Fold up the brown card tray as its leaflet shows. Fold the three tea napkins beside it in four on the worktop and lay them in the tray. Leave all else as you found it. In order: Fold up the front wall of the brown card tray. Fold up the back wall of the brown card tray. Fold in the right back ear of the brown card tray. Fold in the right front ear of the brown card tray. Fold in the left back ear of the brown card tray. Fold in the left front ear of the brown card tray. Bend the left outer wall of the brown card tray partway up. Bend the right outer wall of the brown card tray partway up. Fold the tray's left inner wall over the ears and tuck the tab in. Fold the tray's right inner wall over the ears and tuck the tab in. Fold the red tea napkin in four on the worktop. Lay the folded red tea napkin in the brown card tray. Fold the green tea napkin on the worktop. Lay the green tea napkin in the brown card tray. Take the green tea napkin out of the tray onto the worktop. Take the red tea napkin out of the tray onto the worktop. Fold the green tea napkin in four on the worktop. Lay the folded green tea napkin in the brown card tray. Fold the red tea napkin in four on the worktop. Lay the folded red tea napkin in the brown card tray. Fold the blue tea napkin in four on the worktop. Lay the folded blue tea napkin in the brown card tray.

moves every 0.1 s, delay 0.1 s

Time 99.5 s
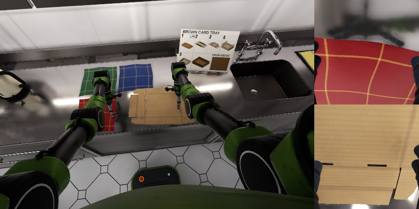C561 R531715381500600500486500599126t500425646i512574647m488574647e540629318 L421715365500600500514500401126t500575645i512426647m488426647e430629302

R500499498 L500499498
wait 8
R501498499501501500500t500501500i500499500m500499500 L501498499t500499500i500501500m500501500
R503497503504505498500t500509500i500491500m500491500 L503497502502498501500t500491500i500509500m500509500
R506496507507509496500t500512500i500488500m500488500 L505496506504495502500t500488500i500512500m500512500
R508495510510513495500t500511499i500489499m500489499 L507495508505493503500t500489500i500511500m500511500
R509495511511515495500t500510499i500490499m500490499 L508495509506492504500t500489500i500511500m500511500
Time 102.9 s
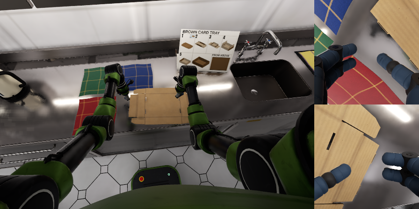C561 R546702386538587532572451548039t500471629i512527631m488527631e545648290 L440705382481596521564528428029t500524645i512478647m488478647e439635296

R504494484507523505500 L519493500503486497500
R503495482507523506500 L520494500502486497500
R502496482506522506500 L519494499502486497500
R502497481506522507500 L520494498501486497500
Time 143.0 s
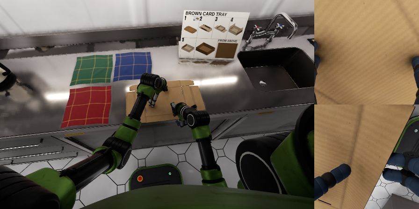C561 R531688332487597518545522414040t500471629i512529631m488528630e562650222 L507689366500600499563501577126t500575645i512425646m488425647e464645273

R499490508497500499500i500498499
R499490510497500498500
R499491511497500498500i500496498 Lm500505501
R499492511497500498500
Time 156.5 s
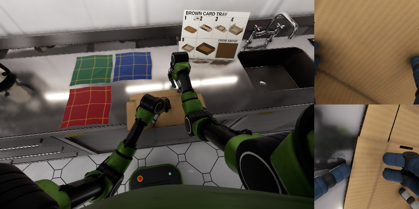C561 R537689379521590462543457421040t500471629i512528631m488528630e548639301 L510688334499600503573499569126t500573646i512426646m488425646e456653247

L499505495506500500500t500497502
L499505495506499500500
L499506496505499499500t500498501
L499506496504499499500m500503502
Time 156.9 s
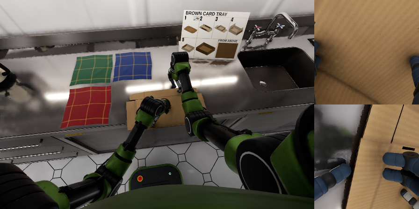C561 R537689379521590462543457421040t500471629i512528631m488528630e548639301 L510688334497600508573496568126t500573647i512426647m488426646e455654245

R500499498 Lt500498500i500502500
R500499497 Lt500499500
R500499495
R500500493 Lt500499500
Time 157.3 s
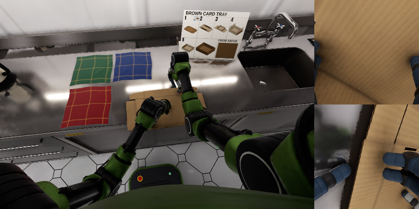C561 R537689379521590462543457421040t500471629i512528631m488528630e548640301 L510688334497599511573495568126t500573646i512427647m488426647e454654244

R501500492
R501500491 Lt500499501m500503501
R501499492 Lt500500501
R501499494 Li500501501
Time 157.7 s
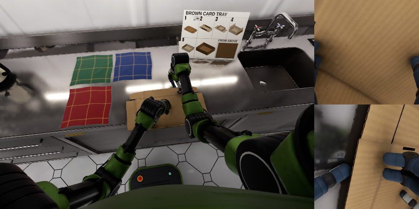C561 R537689377521590462543457421040t500471629i512528631m488528630e548641299 L510688334497599511573494568126t500574646i512427647m488426647e454654244

R500499496
R500500497
hold
Lt500500499m500502501
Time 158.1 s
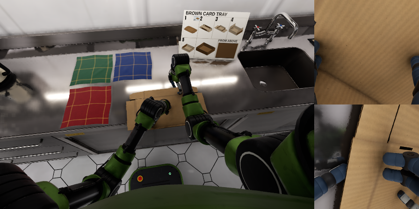C561 R537689375521590462543457421040t500471629i512528631m488528630e548641298 L510688334497599511573494568126t500574646i512427647m488427647e454654244

R500499499 Li500500499
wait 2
Lm500502500
L499507498499499498500
L499507499497499498500
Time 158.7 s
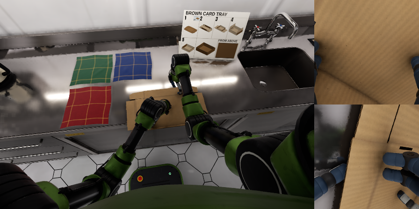C561 R537689375521590462543457421040t500471629i512528631m488528630e548642298 L510688334497599511573494568126t500575645i512426646m488426647e454654244

R500499498 L499507499495499498500i500500501
L499508500493500498500t500500501
L500508500492500499500i500500501
R500499499 L499508500493500499500
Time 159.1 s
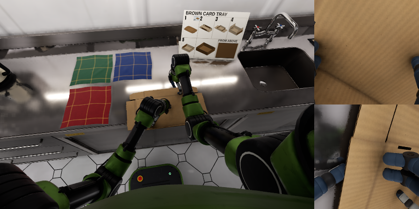C561 R537689375521590462543457421041t500470630i512528631m488528630e548642298 L510688334499600507573496569126t500575645i512426647m488426646e455654245

Rt500502499 L500508500493499500500m500501501
R500498500500500500500t500503499 L499509499494499501500m500501502
L500509499494499503500
R501496499502500501500t500504499 L500509499495500504500
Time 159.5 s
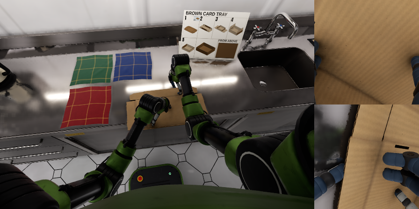C561 R537689375521590462543456421042t500469630i512528631m488528630e549642298 L510688334501600501573499569126t500575646i512426647m488426647e456653248

R502493498503500501500
R502491496505500503500t500505498 Lm500501500
R502489494506500503500
R502489492507500504500t500506497 Lt500500499i500500499m500500499
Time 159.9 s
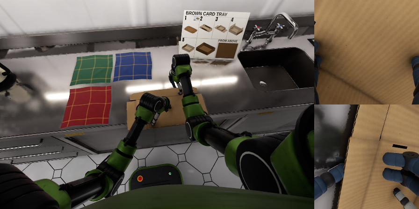C561 R538688375520591463543458420043t500468631i512528631m488528630e549642297 L510688334500600499573501569126t500575646i512426647m488427648e457653249

R502489491508500504500
R502490489508500504500t500507497
R502491488508500504500
R502492487508500504500 Lt500499501
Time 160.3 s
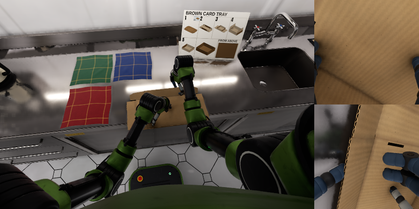C561 R538685373517594470545466417042t500469630i512528631m488528630e550645291 L510688334500600499573500568126t500576644i512426646m488427647e457653249

R502493486507499505500t500507497
R502494485507499505500
R502496485507500505500t500507497 L499508499497499503500
R502497485507500504500 Lt500499501i500500501m500499500
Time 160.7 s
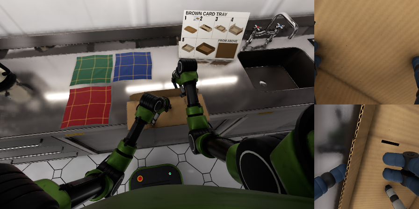C561 R539683369512597478546474415041t500470630i512528631m488528630e552648284 L510688334500600499573501568126t500576645i512426646m488426647e457653249

R502498485507500504500t500507497
R502499485506500503500 Lt500498501
R502500484506500503500
R502501485505500503500 Lt500499501m500501500
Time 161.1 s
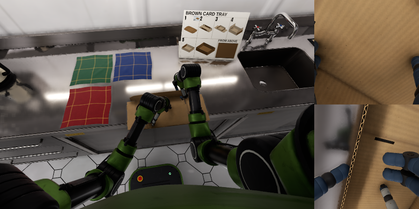C561 R539683365508598485547483413040t500471629i512528631m488528630e554651277 L510688334500600499573501568126t500575646i512426647m488426647e457653250

R502502485505500503500
R502503486504500503500 Li500501500
R502505487504500502500
R502505489504500502500t500505498
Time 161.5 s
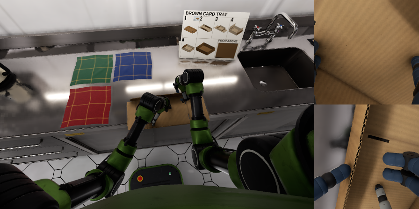C561 R539683362505599490547489413039t500472629i512528631m488528630e555653270 L510688334500600499573501568126t500575646i512426647m488426646e457653250

R502506490503499502500
R502506491503499502500t500505499 Lt500498500
R501505492t500504499
hold
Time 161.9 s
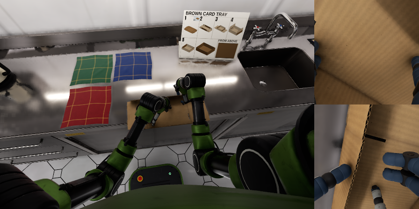C561 R540684360503600495548494412039t500472628i512528631m488528630e556654266 L510689334500600499573501568126t500576646i512426647m488426646e457653250

hold
Rt500504500
hold
Rt500503500 Lm500501501
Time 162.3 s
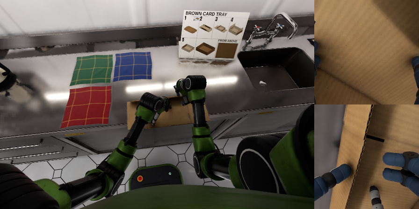C561 R540684359503600496548495412039t500472629i512528631m488528630e556654264 L510689335499600499573501568126t500575645i512426646m488426646e457653250

R500503497
hold
Lt500498501
hold
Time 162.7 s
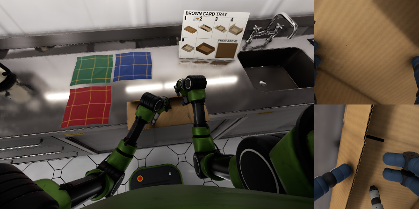C561 R540684359503600496548495412039t500472629i512528631m488528630e556654264 L510689335499600499573501568126t500575645i512426646m488426647e457653250

hold
R501505494t500502500 Lt500498502
R502507491 Li500501501
R502508489498500500500
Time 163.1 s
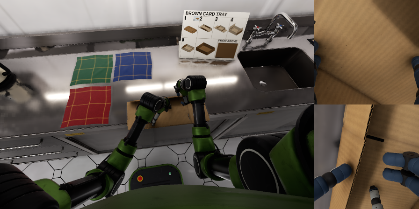C561 R540685359502600496548495412039t500472629i512528631m488528630e556654264 L510689335499600499573501568126t500575645i512426646m488426647e457653250

R502508489
R501508490t500502499
R501508491 Li500501500
Rt500504499 Lt500498500
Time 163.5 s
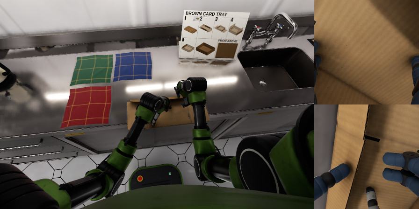C561 R541685357502600496547496412042t500469630i512528631m488528630e556654262 L510688335500600499573501568126t500575646i512426647m488426647e457653250

R500508493498499499500 Lm500501500
Rt500506499 L498508499
R500507494t500507499
Li500502500
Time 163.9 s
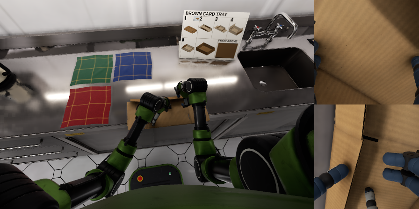C561 R541686356502600497547496412043t500468629i512528631m488528630e556654261 L510689335500600499573501568126t500575645i512426647m488426647e457653250

Rt500508500
R500507493
hold
R500507493t500509499
hold
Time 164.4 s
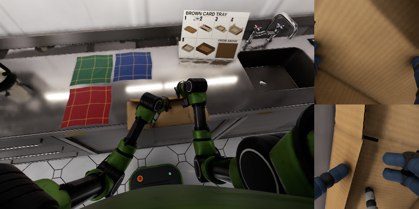C561 R541686356502600497547496412043t500469630i512528631m488528630e556654260 L510689334500600499573501568126t500576645i512426646m488426646e457653250

R500507493t500510498 Li500501501
hold
Rt500511498 Lt500497502
Li500502501
R500505495
R500502498t500511497
R499499503t500512497
R499497508
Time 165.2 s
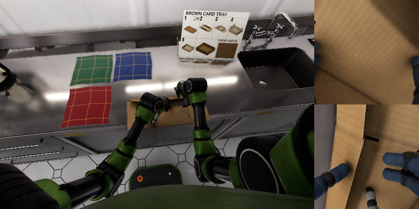C561 R540685357502600496547496412041t500470630i512528631m488528630e556654261 L510688334500600499573501568126t500575646i512426646m488426646e457653250

R499496514
R499497518t500506498
R498499521t500502499
R498503522t500499500 Lt500496501
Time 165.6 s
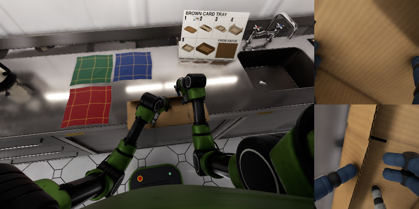C561 R540684361503600495548494412032t500480628i512528631m488528630e556654266 L510688335500600499573501568126t500576646i512426647m488426647e457653250

R498505522t500497501 Li500501501m500501501
R499507519t500495501
R506506515t500495501
R515505510t500495501
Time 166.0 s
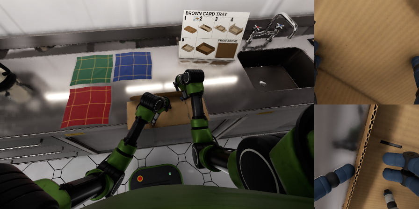C561 R539685368503600494548493413035t500476628i512528631m488528630e555652272 L510688335499600499573501568126t500575645i512426647m488426647e457653250

R527503508t500496501
R537504508 Lm500501500
R546504507
R551505506 Li500501500
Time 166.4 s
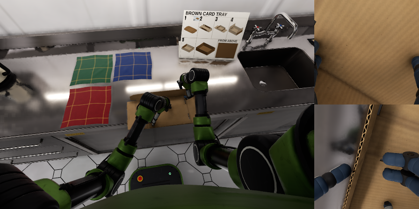C561 R548687370503600494548494413040t500471629i512528631m488528630e556652275 L510689335499600499573502568126t500575645i512426647m488426647e457653250

R548504503
R540504502 Lt500496502
R526502500
hold
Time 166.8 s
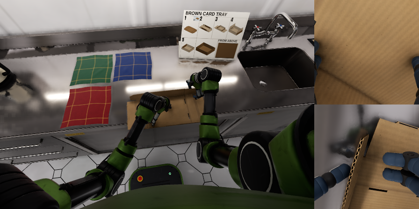C561 R557689375503600494547494412040t500471629i512528631m488528630e554653279 L505690338499600499573502568126t500576645i512426647m488426647e451654254

Lt500495502
hold
hold
R501496496501500500500 Lm500499500
R501493491 Lt500495503
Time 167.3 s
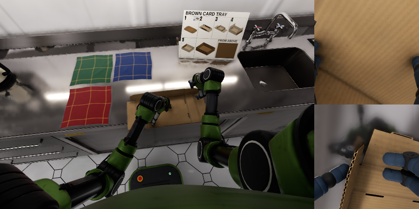C561 R564688372503600494548494413040t500471629i512528631m488528630e560651276 L510689335499600499573501569126t500576645i512426647m488426647e457653250

R501491486
R500492482
R499494479 Lt500494502
R497494479 Lm500501500
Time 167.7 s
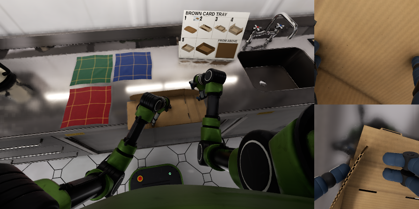C561 R564686368503600495548495412040t500471630i512528631m488528630e560652273 L510688335499600499573501569126t500576646i512427647m488426647e457653250

R495495478 Li500500499
R492494478
R489495479 Lm500501500
R486495480
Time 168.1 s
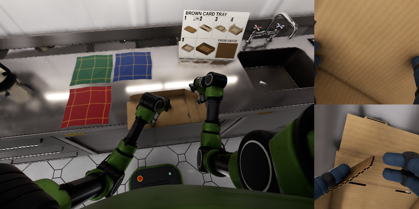C561 R558686364503600495547495412041t500470630i512528631m488528630e553654270 L505690338499600499573501568126t500576645i512426646m488426646e451654254

R484496482
R482497484t500501500 Lt500493503i500500501
R480498487
R479498490 Li500500501
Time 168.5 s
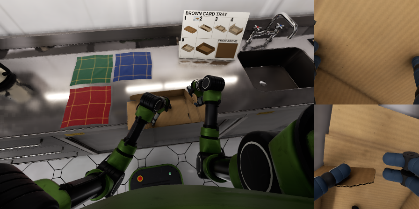C561 R558683356503600495548495412040t500471630i512528631m488528630e558654262 L510689335499600499573501569126t500576645i512426646m488426646e457653250

R479499493
R479499495
R479500497
R479500500 Lm500502501
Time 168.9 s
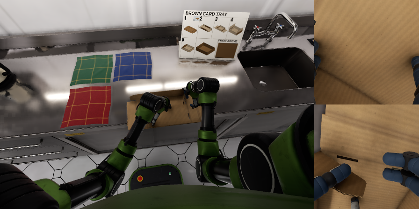C561 R552683354503600495548495412040t500471630i512528631m488528630e557654260 L510689335499600499573501569126t500575645i512426647m488426646e457653250

R481501502
R483501504
R485502504
R488502505 Lt500493502
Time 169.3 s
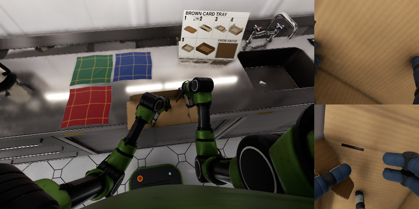C561 R546683354503600495548495412040t500471630i512528631m488528630e557654260 L510689335499600499573501569126t500575645i512426647m488426646e457653250

R491501504t500499500 Lm500502501
R494500502
R496500501
R498500499 Lt500493503i500501500
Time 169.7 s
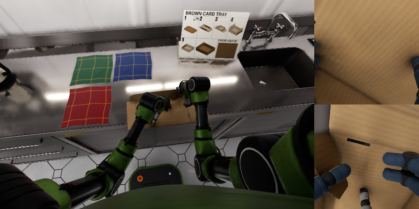C561 R543684356503600495548495412040t500471630i512528631m488528630e556654261 L510689335499600499573501569126t500575645i512425647m488425646e457653250

R503499497
R509498494
R517498493
R524498493
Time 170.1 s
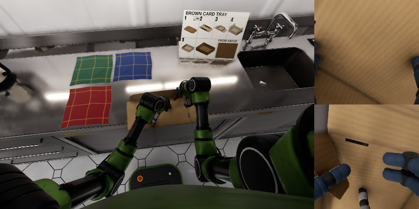C561 R544683355503600495548495412040t500471630i512528631m488528630e556654261 L510689335499600499572501569126t500575645i512426646m488426646e457653250

R529498496
R531499500
R531500507 Li500501501
R530501512
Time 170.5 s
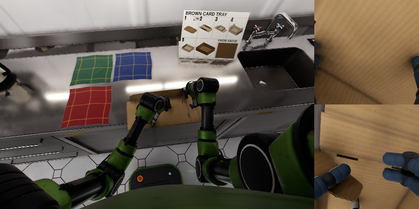C561 R553683354503600495548495413040t500471630i512528631m488528630e557654259 L510689335499600499572501569126t500575645i512426646m488426646e457653250

R525502514 Lt500493504
R519502513 Li500502501m500503502
R511502509
Lm500503501
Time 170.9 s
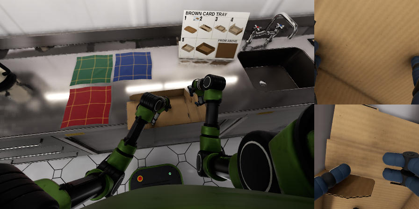C561 R561684358502600495548495412040t500471630i512528631m488528630e558654263 L510688335499600499572501569126t500575646i512426647m488426647e457653250

Lt500493502
R501499500 Li500501500
hold
Lm500502501
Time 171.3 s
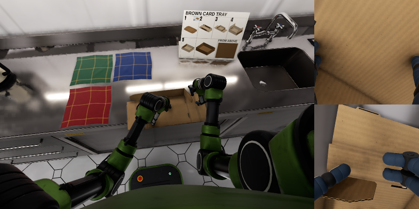C561 R562684359503600495548494413040t500471630i512528631m488528630e559654265 L510688335499600499572501569126t500575646i512426647m488426647e457653250

R502499498
R516500493
R531500486501500500500 Lm500502500
R540500478
R540500472502500501500
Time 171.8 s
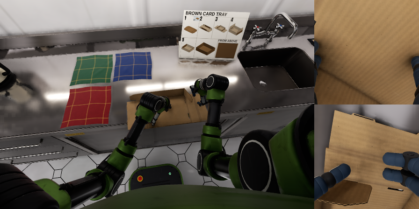C561 R565684357503600495548495412040t500471630i512528631m488528630e559654264 L510688335499600499572501569126t500575645i512426647m488426647e457653250

R533500466502500501500
R524501461502500501500
R517502455502500501500
R512505451503500501500 Li500502500
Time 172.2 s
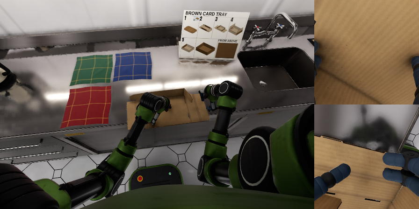C561 R571685351501600498547497412040t500471630i512528631m488528630e553656259 L504690338499600499573501568126t500575645i512426647m488427646e451654254

R507506450502500501500 Lm500501501
R500507451
R487507458
R474507466 Li500501501
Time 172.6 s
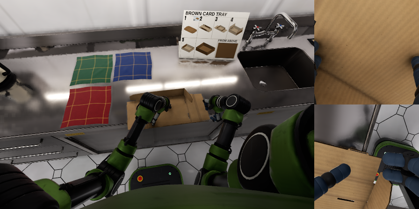C561 R580686333500600500548500412040t500471630i512528631m488528630e553654243 L510689335499600499572501569126t500575645i512426646m488426647e457653250

R461506480
R457504493500500500500
R467500507
R481497516501500501500
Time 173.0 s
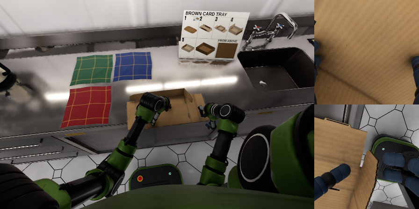C561 R570688325500600500548500412040t500471630i512528631m488528630e550652231 L510688335499600499572501569126t500575645i512426647m488426647e457653250

R492495522
R496494524502500501500
R495494523 Lm500501500
R493493521502500501500
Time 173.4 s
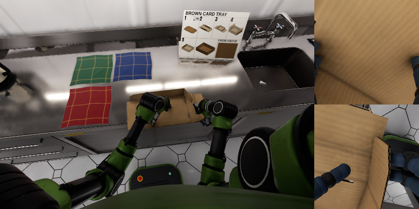C561 R565687331500600501548501412041t500471630i512528631m488528630e552653234 L510688335499600499572501569126t500575646i512426647m488426647e457653250

R490494519
R488495517501500501500
R486495516501500501500 Lm500500501
R484495514 Li500500501
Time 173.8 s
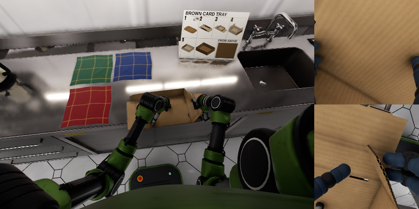C561 R563685337499600503548503412041t500471630i512528631m488529631e554654239 L510688335499600499572501569126t500575645i512426647m488426646e457653250

R482496511m500499500
R481497509 Lm500501500
R479497507 Li500501500
R479498504
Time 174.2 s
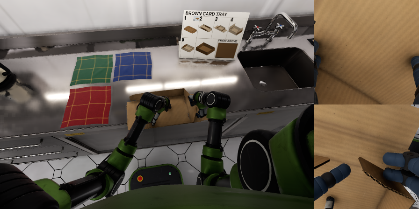C561 R552685344498600503547504412041t500471630i512528631m488529631e550656246 L505690339499600499573501569126t500575646i512426647m488426647e451654254

R478499501
R479499498
R480500496 Li500501500
R481500494
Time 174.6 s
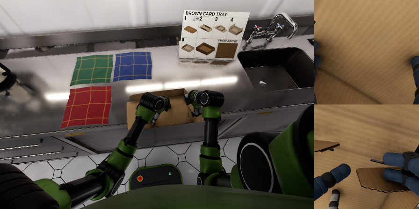C561 R551683342498600503548504412041t500471630i512528631m488528631e557654243 L510688335499600499572501569126t500575646i512426647m488426647e457653250

R483501493m500499500
R484501492
R487501492m500499500 Lt500494502
R490501493
